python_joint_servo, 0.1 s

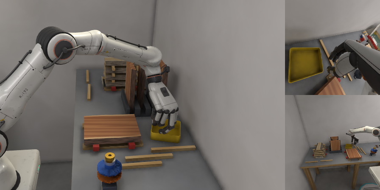R joints -28 38 73 -56 89 69, 677 224 99, -15 8 -99, 50 -85 -14, 30, tips 21 40 176, 33 93 178, 9 92 178, -14 57 94, -30 56 84. Torso joints 478. Base. Camera 355 -755 741, 21 87 -44, 98 -20 8
arm.servo_j([-0.494, 0.657, 1.270, -0.985, 1.561, 1.198])
arm.gripper.move(0.030)
arm.move_thumb(0.021, 0.040, 0.176)
arm.move_index(0.033, 0.093, 0.178)
arm.move_middle(0.009, 0.092, 0.178)
arm.move_ring(-0.014, 0.057, 0.094)
arm.move_little(-0.030, 0.056, 0.084)
torso.move(0.478)
base.move(0.000, 0.000, 0.000)

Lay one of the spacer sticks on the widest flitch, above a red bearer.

arm.servo_j([-0.469, 0.682, 1.239, -1.002, 1.575, 1.333])
arm.move_thumb(0.021, 0.040, 0.177)
arm.move_index(0.034, 0.092, 0.178)
arm.move_middle(0.009, 0.092, 0.177)
arm.move_little(-0.029, 0.056, 0.084)
